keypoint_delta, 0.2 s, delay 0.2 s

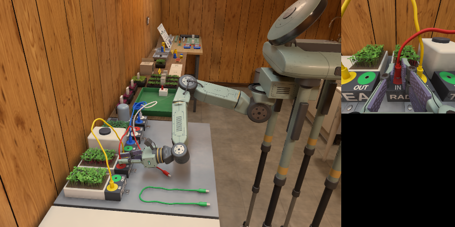R -187 672 891, -97 21 9, 9 0 100, 14. Base. Camera 751, 1 45 89, 100 -2 0

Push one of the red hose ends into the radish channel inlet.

R496521501503510512501510484
